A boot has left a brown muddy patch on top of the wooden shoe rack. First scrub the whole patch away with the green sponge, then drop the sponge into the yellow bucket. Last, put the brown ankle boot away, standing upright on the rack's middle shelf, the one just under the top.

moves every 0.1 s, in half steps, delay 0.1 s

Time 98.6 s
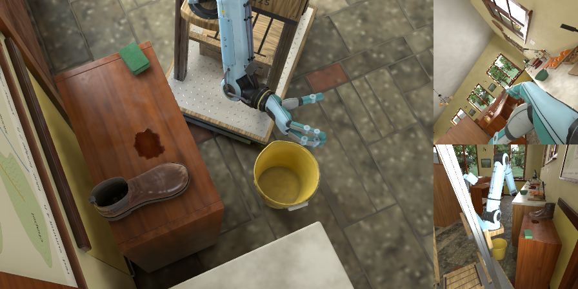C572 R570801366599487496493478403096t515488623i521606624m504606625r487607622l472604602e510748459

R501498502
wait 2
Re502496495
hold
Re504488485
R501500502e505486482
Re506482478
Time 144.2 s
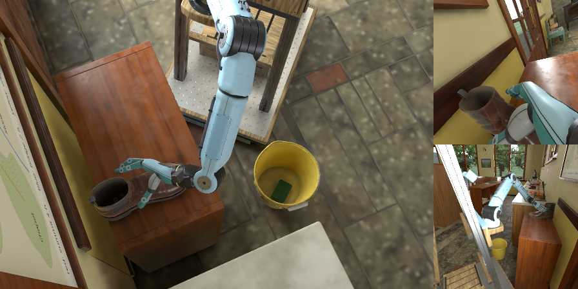C572 R444863334425544451445500584096t515487623i521605625m504607625r488607621l472604602e520786409

R450508476
R455510476
R458506479
R470504487
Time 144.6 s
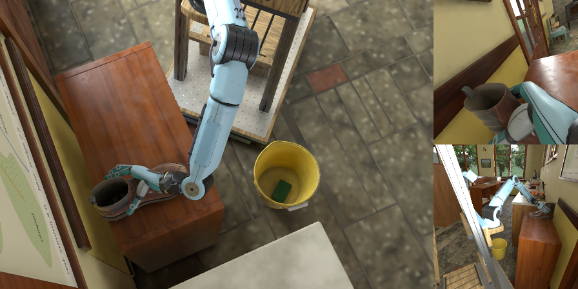C572 R437865330425544451445500584096t515487623i521605625m504607625r488607621l472604602e516790406

hold
hold
Rt500507502i500498501m500498500r500498500l500499501
Ri500495501m500494500r500495500l501497502
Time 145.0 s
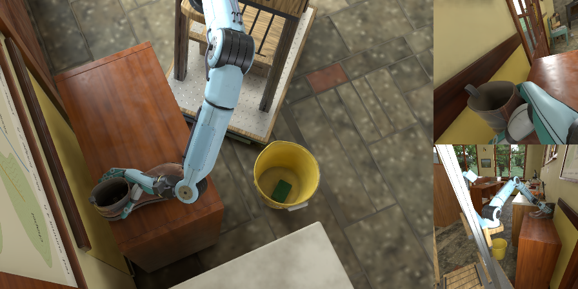C572 R434865329425544451445500583096t515487622i521605625m504607625r488607621l472604602e515791405

Rr500495500
Ri500495500m500494500r500495500
Ri500496499m500494500r500495500l500497502
Ri500496500m500494500r500495500l500496502
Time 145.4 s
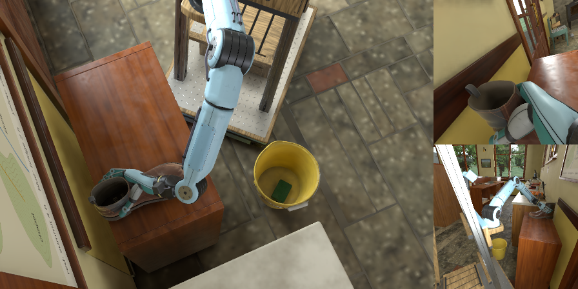C572 R434865329425544451445500584090t515493624i521598626m504600625r488600621l472601604e515791405

Ri500495500m500494500r500495500
Ri500494500m500495500r500495500l500498501
Rm500495500r500495500l500498501
Ri500495500m500495500r500495500l500497501
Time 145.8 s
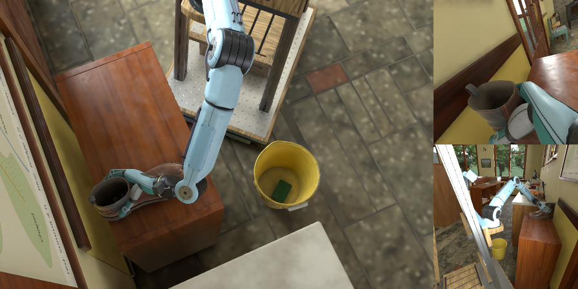C572 R434865329425544451445500584083t515494624i521591625m504593625r488594621l472597606e515791405

Ri500499500m500495500r500495500l500497502
Rm500495500r500495500l500497501
Rt500509501i500495500m500498500r500494500l500497501
Rt500525502i500487500m500495500l500495502
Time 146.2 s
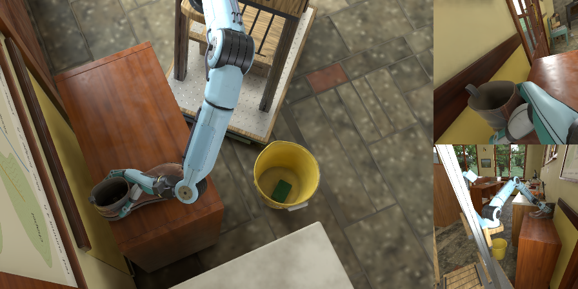C572 R434865329425544451445500584081t515494624i521590625m504589625r488588621l473592608e515791405

Rt501540500i500479499m500490499r500495500l500496501
Rt502538498i500476498m501487498r500493500
R499496503t502533497r500492500
R502478504t501533497
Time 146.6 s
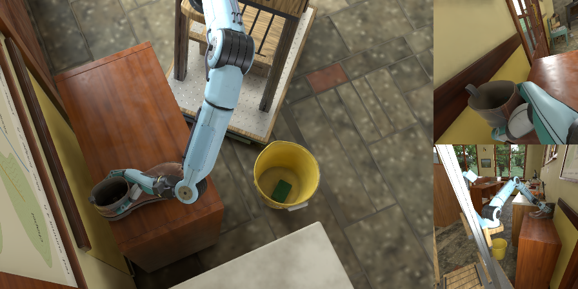C572 R434865329425544451445500584068t515505626i521588625m504589625r488587622l473587610e515791405

R506458504i499476498
R509440507
R512436508
R509450507
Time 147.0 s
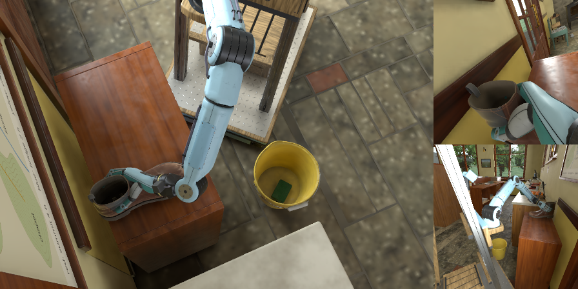C572 R435860329425543450445500583068t516505626i521588625m504588625r488587622l473587610e515787407

hold
hold
R502492504
R502492504501500497500
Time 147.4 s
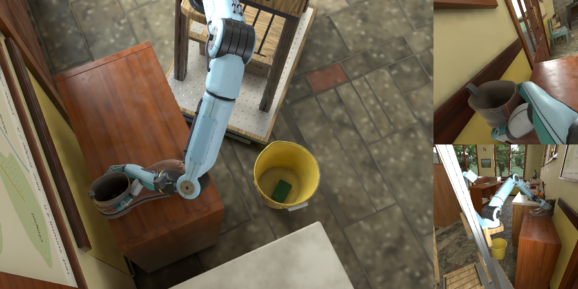C572 R436856329425543450445500583068t516505626i521588625m504588625r488587622l473587610e515785409

hold
R502494506
R516496521503502497500
R532496543t499532498l500499500e525474522
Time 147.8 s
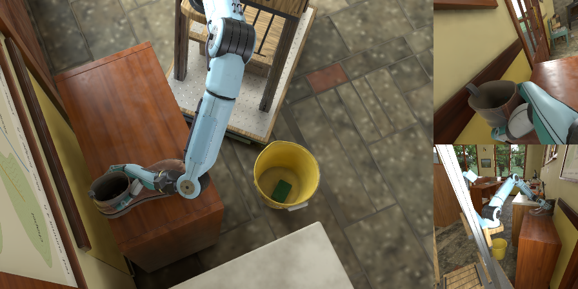C572 R436855330425543450445500583068t516505626i521588625m504588625r488587622l473587610e516784409

R554496570
R570496592501504497500
R584496608
R589498616503506497500
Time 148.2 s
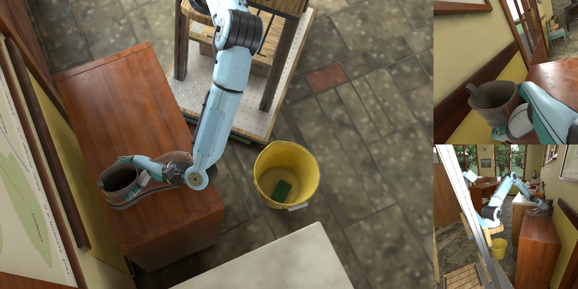C572 R444856340424544451446500584068t515505626i521588625m504588625r487587622l473587609e523777416

R592498622503506497500
R592498623503506497500e546446567
R592496623503506497500e545450568
R594496623503506497500e540452568
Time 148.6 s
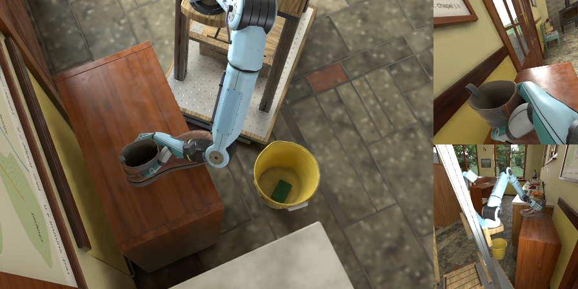C572 R458856358424544453448500585068t515505626i521588625m504588625r487587622l473587609e530769426

R592496623503506497500
R592498623503506497500
R594498623501506497500
R594498623501506497500
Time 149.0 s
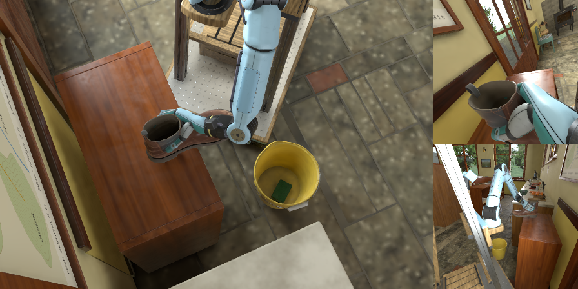C572 R473856376423545456450499587068t515505626i521588625m504588625r487587622l473587609e535762436

R594496623501506497500
R594498623503506497500
R592498623503508497500
R592502623
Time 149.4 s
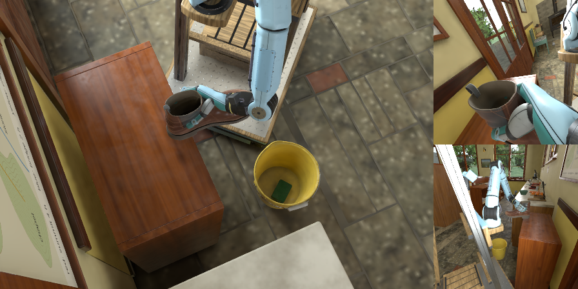C572 R487856395422545457452500588068t515505626i521588625m504588625r487587622l473587609e539757446

R586514624503506497500e533492551
R577532623503506497500e541502539
R561560615e552522515
R541586604501506497500
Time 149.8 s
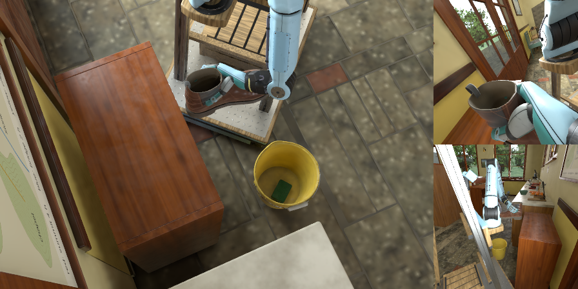C572 R501859413421546460454499589068t515505626i521588625m504588625r487587622l473587609e545756453

R518610588
R499624572
R487632560
R480636554
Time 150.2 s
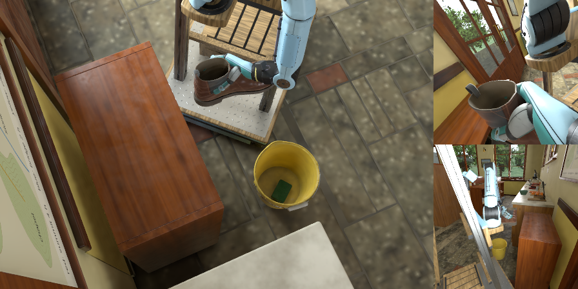C572 R504876426420545461456500590068t515505626i521588625m504588625r487587622l473587609e557767445

R477638553503502497500t499532498m500488499r501492499l500498500e579624435
R476638552
R475636552
R472636551
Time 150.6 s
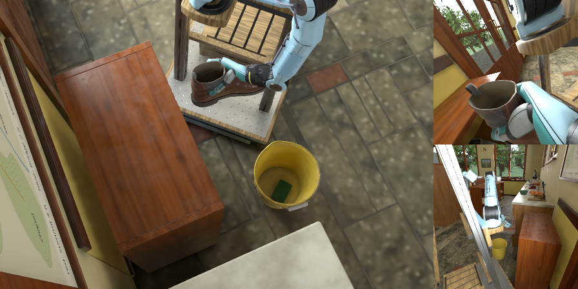C572 R500898434419545462457499590068t515505626i520588625m503588626r488587622l473586609e570788435

R468636553
R467634554
R460632554502498495500e555666485
R457630556502496495500e551668498
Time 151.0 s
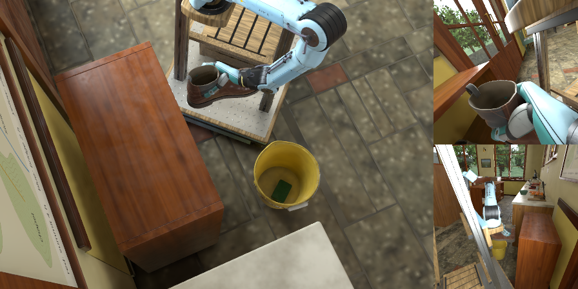C572 R495920442419545462457499590068t515505626i520588625m503588626r488587622l472586609e579813429

R453626553500494496500
R452616551500494496500
R458596544
R467572534502496495500
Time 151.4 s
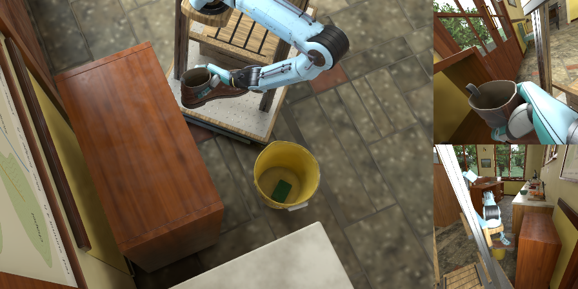C572 R488940449421545459454499589068t515505626i520588625m503588626r488587622l472586609e586839431

R479544522t498532497l500498501
hold
hold
hold
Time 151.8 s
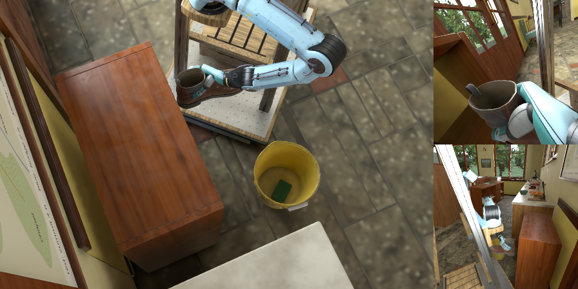C572 R485947453422546458453499588068t515505626i520588625m503588626r488587622l472586610e587847433

hold
hold
hold
R481498491
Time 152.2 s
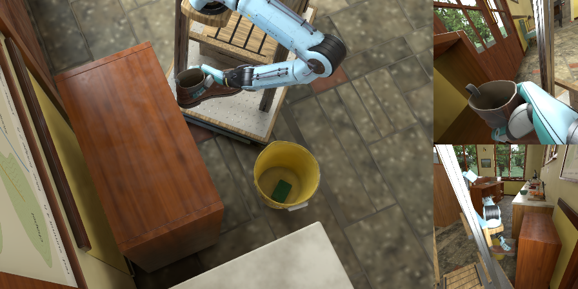C572 R485948453422546459453499588068t515505626i520587625m503588626r488587622l472586610e587847432

R459500481500500500500
R430502465
R411502456499500503500
R396502451
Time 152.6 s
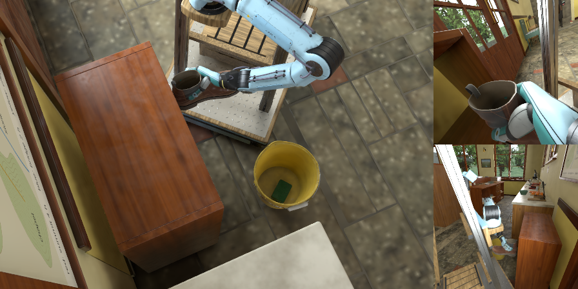C572 R478948449421546458453499588068t515505626i520587625m503588626r488587622l472586610e584851429

R386500449e460560467
R384500448
R381498447501500497500
R381498447
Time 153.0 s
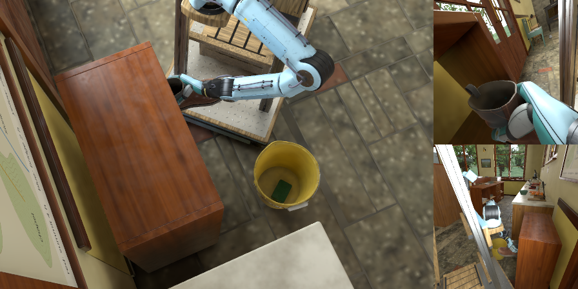C572 R461949441420544458453499588068t515505626i520587625m503588626r488587622l472586610e578861424

R379498448
R379498446
R379498446
R379498448
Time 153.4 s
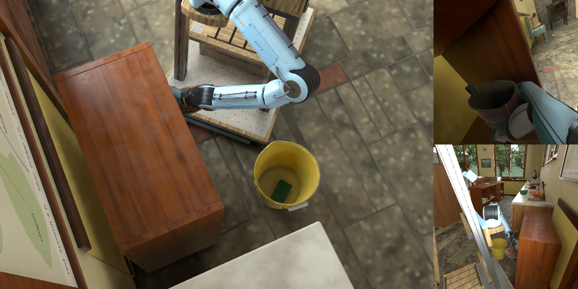C572 R442949433420544459453499588068t515505626i520587625m503588626r488587622l472586610e567870417

R379498448
R379498448
R381498447
R392502453
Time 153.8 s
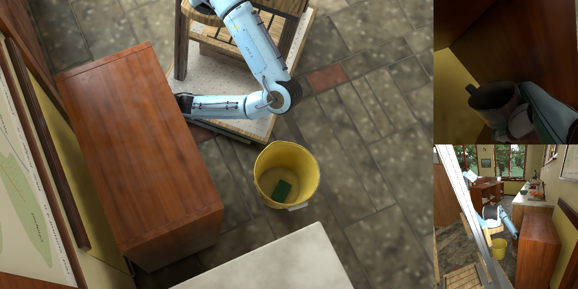C572 R423950425420544459453499588068t515505626i520587625m503588626r488587622l472586610e554877410

R408508459
R433512470e437524479
R455516480
R476512489
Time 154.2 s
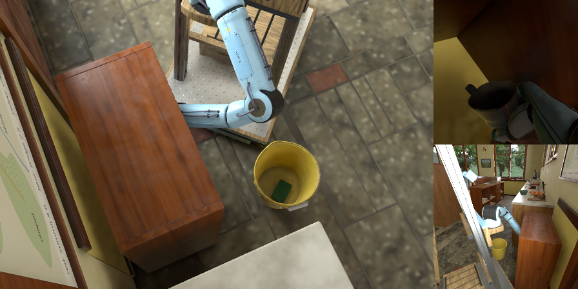C572 R409952419420544459453499588068t514505626i520587625m503588626r488587622l472586610e543880406

hold
hold
hold
hold
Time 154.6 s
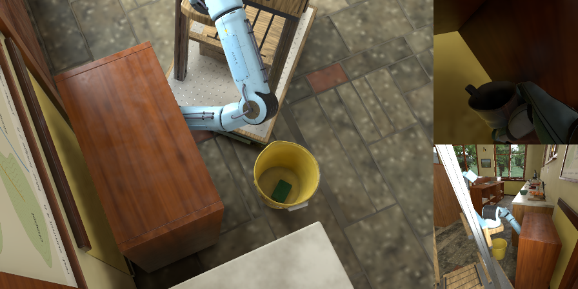C572 R407953418421545459453499588068t514504626i520587625m503588626r488587622l472586610e541881405

R498500501498500501500t500516500i500488500m500494499r501496500l500499500
Rt499500500i500499500m500499500r500500501l499500500
Rt500499500i500501500m500501500r500501500l500501500
hold
